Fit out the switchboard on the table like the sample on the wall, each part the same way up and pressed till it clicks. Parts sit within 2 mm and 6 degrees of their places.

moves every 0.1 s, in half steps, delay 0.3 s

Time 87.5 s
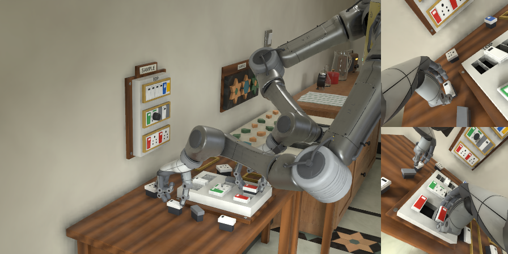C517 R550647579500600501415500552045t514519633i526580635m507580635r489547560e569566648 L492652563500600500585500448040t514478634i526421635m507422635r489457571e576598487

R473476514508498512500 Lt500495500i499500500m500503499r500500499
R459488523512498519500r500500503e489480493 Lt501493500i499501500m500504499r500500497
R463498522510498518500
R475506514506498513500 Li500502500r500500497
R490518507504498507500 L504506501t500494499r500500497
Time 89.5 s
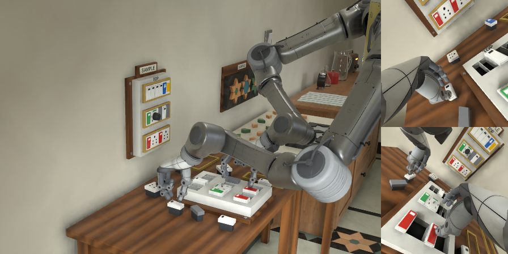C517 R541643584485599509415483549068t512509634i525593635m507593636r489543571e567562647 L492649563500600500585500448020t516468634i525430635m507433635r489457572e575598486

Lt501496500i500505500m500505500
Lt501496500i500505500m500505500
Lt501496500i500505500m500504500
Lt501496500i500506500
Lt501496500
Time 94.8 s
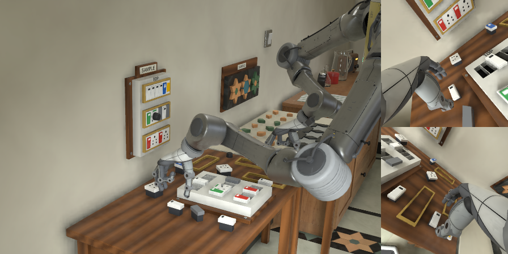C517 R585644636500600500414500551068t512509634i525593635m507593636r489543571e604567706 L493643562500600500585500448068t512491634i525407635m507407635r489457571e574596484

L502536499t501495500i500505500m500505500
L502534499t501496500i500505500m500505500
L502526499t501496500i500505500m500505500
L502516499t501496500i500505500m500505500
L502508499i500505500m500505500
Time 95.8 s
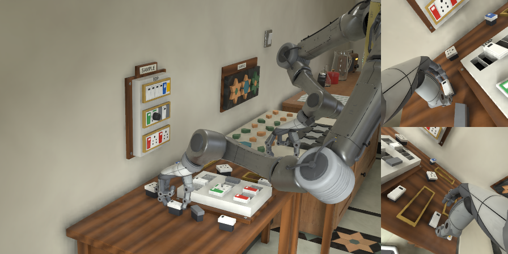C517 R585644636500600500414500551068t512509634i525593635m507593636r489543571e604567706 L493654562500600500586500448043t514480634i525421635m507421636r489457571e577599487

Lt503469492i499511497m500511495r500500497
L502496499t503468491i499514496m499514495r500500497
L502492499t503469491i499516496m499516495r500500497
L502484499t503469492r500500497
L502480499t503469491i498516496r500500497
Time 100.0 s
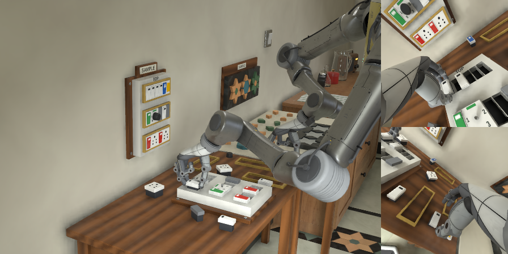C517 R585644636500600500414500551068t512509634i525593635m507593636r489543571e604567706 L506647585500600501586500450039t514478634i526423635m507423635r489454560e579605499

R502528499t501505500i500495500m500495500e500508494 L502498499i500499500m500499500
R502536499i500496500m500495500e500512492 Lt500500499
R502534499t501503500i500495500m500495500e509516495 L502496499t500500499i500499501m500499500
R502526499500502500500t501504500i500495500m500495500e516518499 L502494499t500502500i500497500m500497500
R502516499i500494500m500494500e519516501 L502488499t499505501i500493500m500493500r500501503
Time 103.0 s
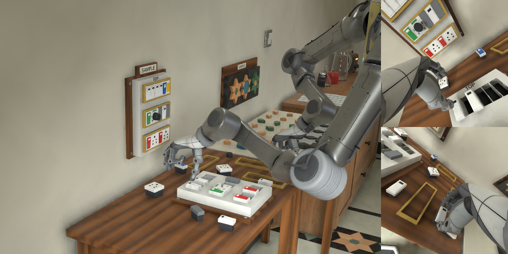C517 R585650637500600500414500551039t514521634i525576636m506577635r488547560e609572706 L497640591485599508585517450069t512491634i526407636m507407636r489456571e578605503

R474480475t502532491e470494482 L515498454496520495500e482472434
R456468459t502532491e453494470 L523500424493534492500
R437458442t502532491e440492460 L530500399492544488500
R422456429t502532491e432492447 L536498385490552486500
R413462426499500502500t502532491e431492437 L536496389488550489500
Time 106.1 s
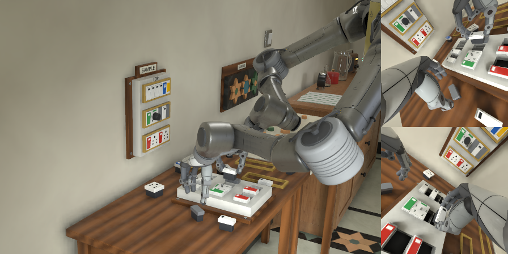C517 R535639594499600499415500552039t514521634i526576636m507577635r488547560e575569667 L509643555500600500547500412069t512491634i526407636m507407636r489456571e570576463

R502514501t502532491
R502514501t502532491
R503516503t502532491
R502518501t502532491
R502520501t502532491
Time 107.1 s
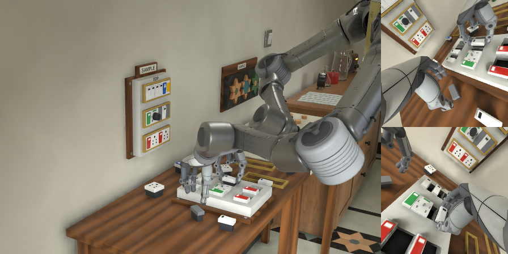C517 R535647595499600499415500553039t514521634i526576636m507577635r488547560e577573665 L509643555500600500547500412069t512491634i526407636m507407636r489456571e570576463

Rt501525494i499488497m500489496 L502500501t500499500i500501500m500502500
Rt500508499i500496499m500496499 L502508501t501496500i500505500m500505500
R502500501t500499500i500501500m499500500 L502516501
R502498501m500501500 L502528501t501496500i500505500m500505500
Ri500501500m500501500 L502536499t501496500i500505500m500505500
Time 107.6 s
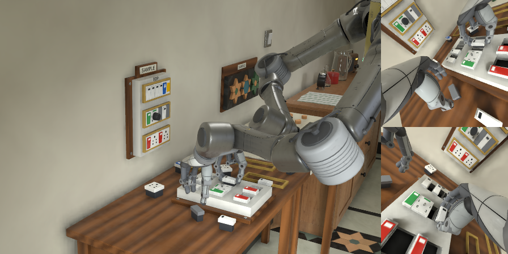C517 R535647594499600499415500553039t514521634i526576636m507577635r488547560e577573664 L509644555500600500547500412068t512491634i526407636m507408636r489456571e570576463

Rt500500499i500501500m500501500 L502534501t501496500i500505500m500505500
R504494501t500498500i500503500m500503500 L502526501t501496500i500505500m500505500
R502488501t499495500i500508500m500507500r500499503 L504516501t501496500i500505500m500506500
R501482502t499493501i500510500m500509500r501497506 L504508501t501496500i500505500m500506500
R497474505501500502500t499492500i500511500m500510500r501497507 L502502501t501496500i500506500m500506500
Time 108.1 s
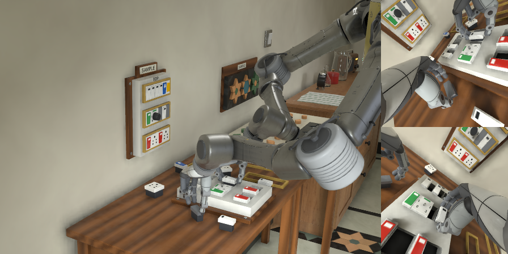C517 R535647594500600499415500553044t513518633i526578636m507579635r488547560e577573664 L509652555500600500547500412053t513484634i526416636m507416636r489456571e572580465

R492468507504498505500t499494500i500508500m500508500r500498507 Lt501496500i500506500m500506500
R475476514508496514500 Lt500501500i500506500m500501500
R461488522512496519500t500499500r500500503e486482494 Lt501489498i499505499m500505498r500500499
R465500521511498517500 Lt502476495i498509497m500510496r500500497
R477506515508498512500 Lt503466491i498513496m500514495
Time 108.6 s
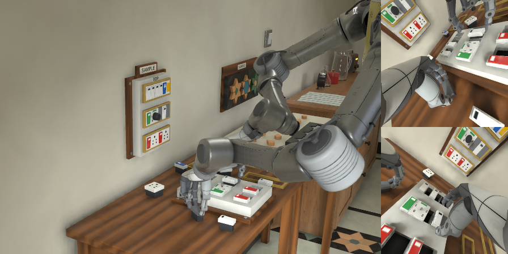C517 R533641595496600501415496552067t512509634i526592636m507592636r489543569e576571666 L509654555500600500547500412042t513481634i526423636m507423636r489456571e572581466

R492520509 L502494501t503468491i498514496r500500497
R501530504 L504490501t503467491i499516496m499516494r500500497
R504532501 L502484501t503468491r500500497
R503534503 L501482502t503468491r500500497
R501526502 L498482501t503468491r500499497
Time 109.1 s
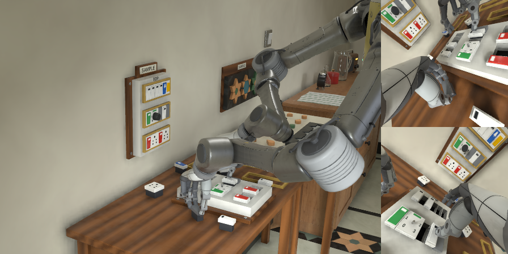C517 R526642599486599508415484549068t512509634i526593636m507593635r489543571e574569665 L509653555500600500547500412039t514479634i525424635m507424635r489456568e572581466

R501524502 L498486501t503468491r500499497
R501508502t500498501e498502492 Lt503468491r500499497
R502494501e494494495 Lt503468491
R502482501 Lt503468491r500499498
R504476501 Lt503468491
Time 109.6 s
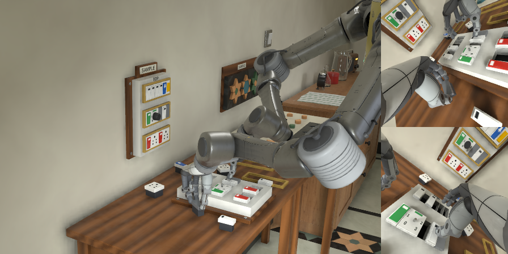C517 R526644599488599507414486549067t512510633i526593636m507593635r489543571e575570665 L509649555500600500547500412039t514479634i526424635m507424635r489455563e571579465

R507482502 Lt503468491r500499499
Rt500501500 Lt503468491
R502498501 Lt503468491
Lt503468491
Lt503468491
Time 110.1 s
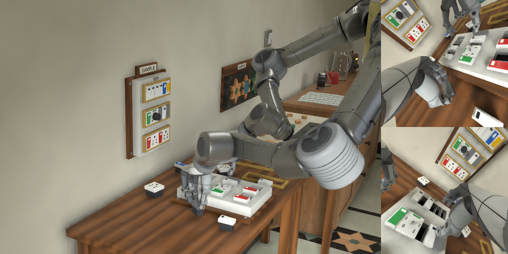C517 R526641599486599508415484549069t512508634i526593636m507593635r489543571e574568665 L509649555500600500547500412039t514479634i526424635m507424635r489454560e571579464

Lt503468491
R505498509500496500500 L506494505500498500500t503468491m499516495
R507498523499486498500 L509488510500496500500t503468491
R511498549498470494500e509462572 L514478519500492500500t503468491
R515498579495450491500e519436613 L522464531500486500500t503468491
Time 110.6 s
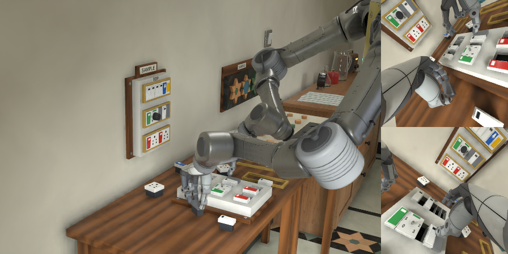C517 R526641599486599508415483549068t512508634i526593636m507593636r489543571e574568665 L509649555500600500547500412039t514479634i526424635m507424635r489454560e571579464

R521498604494436487500e538414641 L533454547500480500500t503468491
R526498622497426484500e556402644 L541444561500476500500t503468491
R526496615499428484500e557402619 L547444567498470501500t503468491
R522496594498440486500e548420584 L550450570499464502500t503468491
R515498564499458490500 L548464571499464502500t503468491
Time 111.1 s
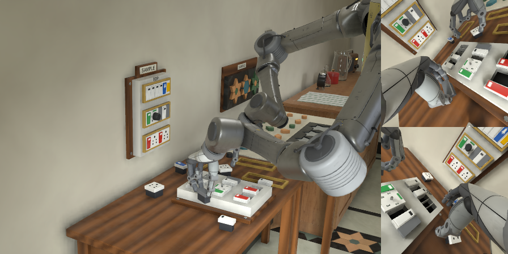C517 R529641618491600502401491511068t512508634i526593636m507593636r489543571e579556687 L514641563500600500558500418039t514479634i526424635m507424636r489454560e574583467

R508502535500476494500 L548478571500466500500t503468491
R504506513 L544492562500472500500t503468491
R501510502 L538506551498478501500t503467491
R501510498500500500500 L529520539498484501500t503468491
R501506498 L520530525500488500500t503468491
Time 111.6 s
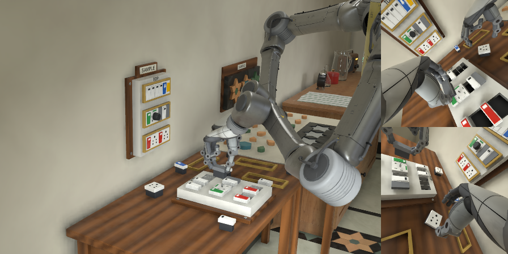C517 R533641636500600500404500471068t512508634i526593636m507593636r489543571e589539707 L527631582500600500580500440039t514479634i526424635m507424636r489454560e579599484

R502504499 L512530513500494500500t503467491
L506522505t503467491
L502512499t503467491
Lt503467491
Lt503468491
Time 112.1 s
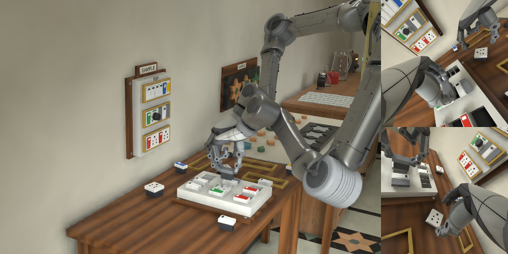C517 R534644636500600500404500470068t512508634i526593636m507593636r489543571e590540707 L532637590500600499587500450039t514479634i526424635m507424636r489454560e585607497

Lt503468491
Lt503467491
Lt503467491
Lt503468491
R501498498 L501500496t503468491
R501498496 Lt503467491
Lt503467491
Lt503467491
Lt503468491
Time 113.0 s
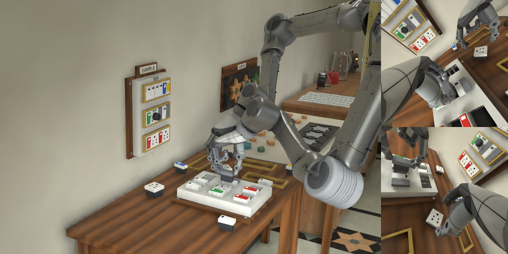C517 R534644636500600500404500470068t512508634i526593636m507593636r489543571e590541707 L532639589500600499587500450039t514479634i526424635m507424636r489454560e586607496

Lt503468491
L502500499498500501500t503467491
R502498499 L502502499499500502500t503467491
L502508501499500502500t503467491
L502512499t503468491
L502514499t503468491
L502516499t503467491
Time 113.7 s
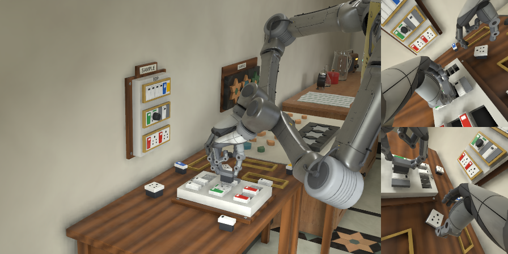C517 R533644636500600500404500470068t512508634i526593636m507593636r489543571e590541707 L532639589499600498587500450039t514479634i526424635m507424636r489454560e586607497

L502518499t503467491
L502518499t503467491e497498497
L502520499t503468491e497498497
L501518498t503468491e502502499
L501512498t503468491
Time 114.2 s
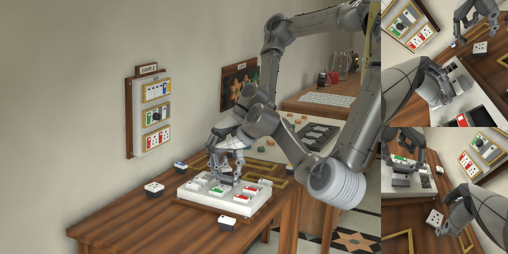C517 R533644636500600500404500470068t512508634i526593636m507593636r489543571e590541707 L532644589499600498587500450039t514479634i526424635m507424636r489454560e587608497

L501510498t503468491
Lt503467491
Lt503467491
Rt500501500i500499500m500498500 Lt502475494i498511497m500512496
R502506499t501504500i500496500m500495500 Lt500491499i499504499m500504499
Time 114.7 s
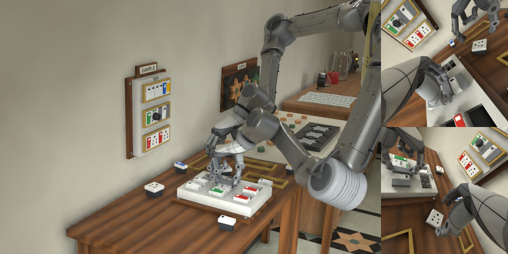C517 R533644636500600500404500470068t512508634i526593636m507593636r489543571e590541707 L532647589499600498587500450039t514479634i526424635m507424636r489454560e587608496

R501518502m500495500 L501500498t500501500i501500500m499500500
R500530500t501504500i500496500m500495500 L502498499i500499500m500499500
R500536500t501504500i500495500m500495500 Li500499500m500499500
R501532498t501504500i500495500m500495500e501530489 L501496498t500500499i500499500m500499500
R501524498t501504500i500495500m500495500e500520492 L501494498t500502500i500497500m500497500
R504516499t501504500i500495500m500495500e500514494 L501490498t499505500i500493500m500492500r500501503
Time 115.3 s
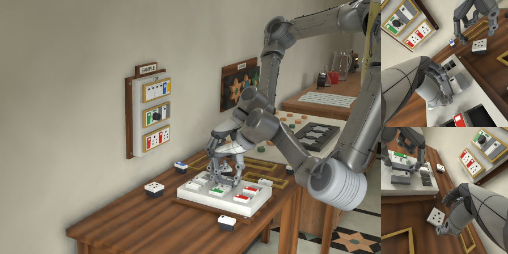C517 R533647636500600500404500470060t512512634i526589636m507588636r489543571e590544706 L532647589499600498587500450043t513482634i526423635m507423636r489454560e587608496

R504510499t501504500i500494500m500494500e501512496 L502482499t499507500i500491500m500490499r500501506
Rt501504500i500494500m500494500e499504498 L499474502502500501500t499508500i500490500m500490499r500501506
Rt501504500i500494500m500494500 L492472507504500505500t499506500i499491500m500492500r500501506
Rt500499500i500494500m500500499 L475480514510500514500r500501505
Rt500506499i499497499m500497498 L461490522514500519500t500501500r500501504
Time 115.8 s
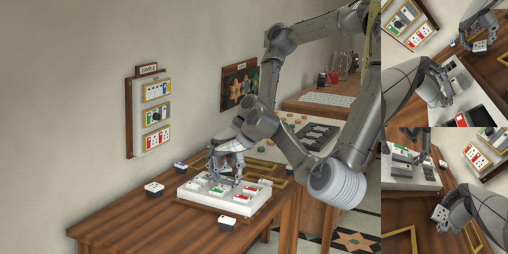C517 R533654636500600500404500471045t513518634i526581636m507579636r489543571e591549705 L532645589499600498587500450055t513486634i526416635m507415636r489455563e587608496

Rt502519497i499493498m499491497r500500498 L466500521513502517500
Rt503531493i498488497m499486496r500500497 L479506515510502512500
R500494500t503533491i498485496m499485495r500500497 L493520506506500507500
R502490499t503533491i498483496m500484495r500500497 L500530500
R501486498t503532491m500483494r500500497 L503532497
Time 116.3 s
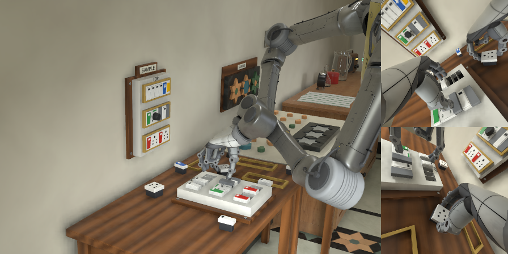C517 R533654636500600500404500470041t513519634i526576635m507576635r489543571e591549705 L524641594488599506586514450069t512492634i525407635m507407636r489456571e587608497

R499482498t503532491r500500497 L501536498
R498482501t503532491r500501497 L500532500t500500501
R498486501t503532491r500501497 L502524499
R500492500t503532491r500501497 L501508498
R500496500t503532491 L501494498
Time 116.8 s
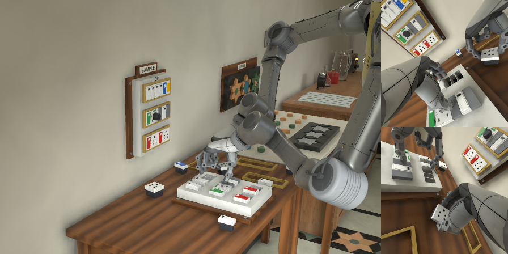C517 R534651636500600500405500470039t514521634i526576636m508576635r489543565e590547705 L523644595486599508585516450069t512492633i525407635m507407636r489456571e588609498

Rt503532491r500501498 L502482499e501498496
Rt503532491 L504476499
Rt503532491r500502499 L503482497
Rt503532491
R502498499t503532491
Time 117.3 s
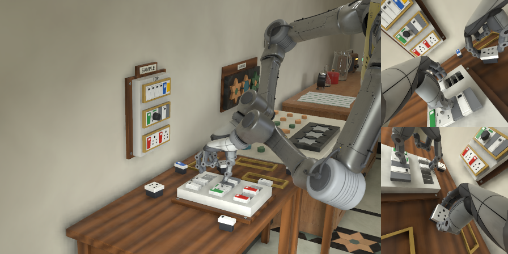C517 R533650636500600500404500470039t514521634i526576636m508576635r489545561e590546706 L523643595486599508585516450068t512491634i525407635m507407636r489456571e587609498

Rt503532491 L502500499
Rt503532491
Rt503532491
R504494493500502500500t503532491i498484496 L500494494
R509488483500506500500t503532491 L495488483499500498500
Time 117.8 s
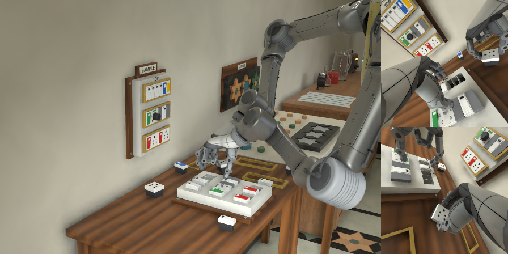C517 R533650636500600500404500470039t514521634i526576636m508576635r489547560e591546706 L523641595485598509585517451068t512491634i525407635m507407636r489456571e587608497

R516478464500514500500t502532491 L483486463497498497500
R525466443500526500500t502532491e474502475 L470486440496498495500
R534458419500538500500t502532491e459512454 L461488420496498493500
R542456398502548499500t502532491e450534430 L452492402495498491500
R548464389502554499500t502532491e449558407 L447496393495498489500
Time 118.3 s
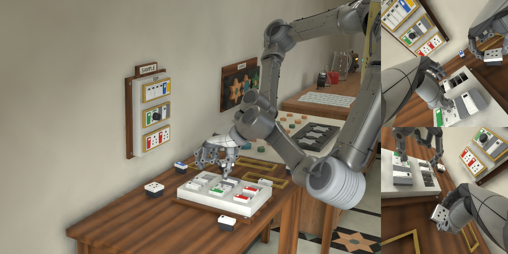C517 R535647633500600500403500476039t514521634i526576636m508576635r489547560e589546705 L521639591486599508586516451068t512491634i525407635m507407636r489456571e586607495

R550478387502558499500t502532491e453576387 L446498391495496489500
R549488391502556499500t502532491e465584375 L451498400495496489500
R547494398502548499500t502532491e478580377 L457498413493498492500
R539498415502538499500t502532491e491566392 L468496434496498495500
R529500437502528499500t502532491e498550417 L481498458497498497500
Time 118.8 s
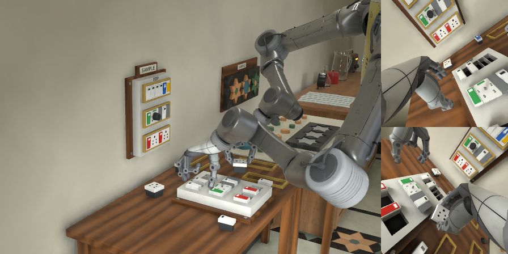C517 R545638607500600499402501520039t514521634i526576636m508576635r489547560e578557685 L509638565495600503588506452068t512491634i525407635m507407636r489456571e580595476

R520502463500518500500t502532491e503532447 L492498480
R510506484501508502500t502532491 L498496494
R505508496t502532491
R502504501500500500500t502532491
Rt502532491
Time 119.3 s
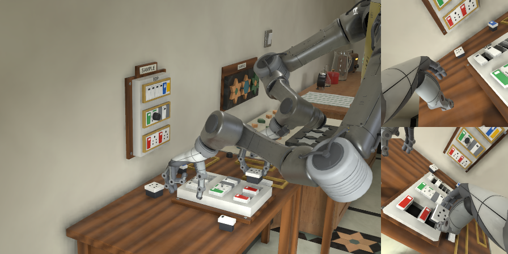C517 R554638587501600500414501550039t514521634i526576636m508576635r489547560e576573661 L501638549500600500589500453068t512491634i525407635m507407636r489456571e578587467

Rt502532491
Rt502532491
Rt502532491
Rt502532491
R503498503t502532491 L503498503
Rt502532491
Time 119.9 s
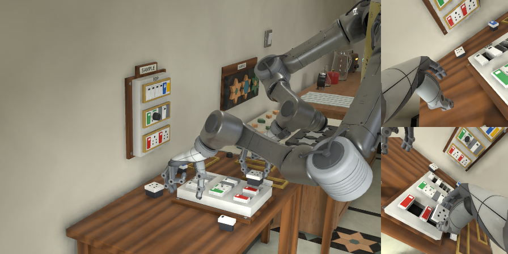C517 R554639586501600500414500551039t514521634i526576636m508576635r489547560e576574660 L501638549500600500589500454068t512491634i525407635m507407636r489456571e578587467

Rt502532491 L503498503
Rt502532491
Rt502532491
Rt502532491
R502500501t502532491
R502504501t502532491
R502510501t502532491
R502512501t502532491
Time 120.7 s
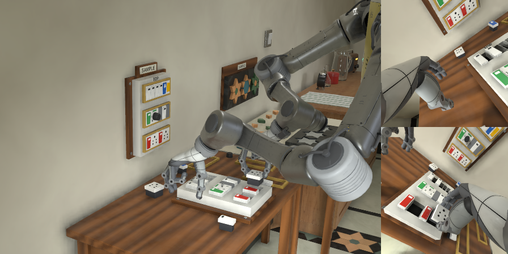C517 R554639587501600500414500551039t514521634i526576636m508576635r489547560e576574660 L501638549500600500589500454068t512491634i525407635m507407636r489456571e578587467

R502514501t502532491
R502514501t502532491
R502516501t502532491
R502518501t502532491
R502520501t502532491i498485496e501504496
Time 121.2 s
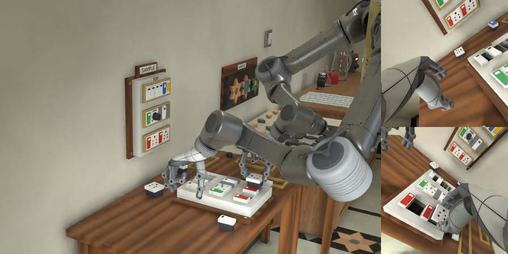C517 R554642587501600500414500551039t514521634i526576636m508576635r489547560e577575660 L501638549500600500589500454068t512491634i525407635m507407636r489456571e578587468

R502518501t502533491e501502496
R502510501t502533491e501502498
Rt502533491
Rt502533491
Rt502533491
